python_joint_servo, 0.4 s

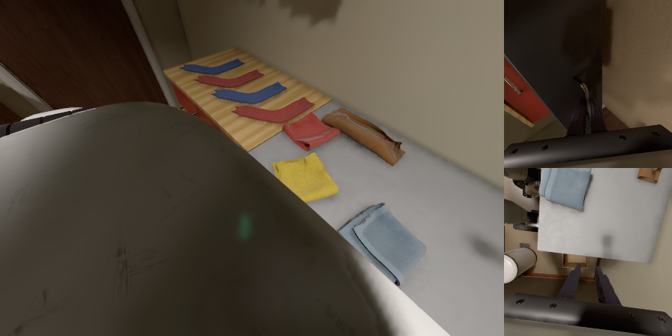R joints 107 59 -88 108 98 -98 -40, 452 -284 882, 14 0 -99, 99 -1 14, 34. L joints -8 64 -120 75 -45 -97 86, 20 632 505, 70 54 -46, -55 0 -83, 10. Torso joints 190. Base. Head 50 55. Camera 116 55 1148, 37 44 -82, 77 -64 0
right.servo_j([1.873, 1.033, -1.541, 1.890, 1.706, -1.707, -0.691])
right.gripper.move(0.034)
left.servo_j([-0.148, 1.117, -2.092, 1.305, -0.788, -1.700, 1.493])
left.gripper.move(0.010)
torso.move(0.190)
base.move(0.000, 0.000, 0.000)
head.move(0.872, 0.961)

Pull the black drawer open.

left.servo_j([-0.178, 1.097, -2.090, 1.285, -0.780, -1.712, 1.503])
left.gripper.move(0.000)
head.move(0.870, 0.961)
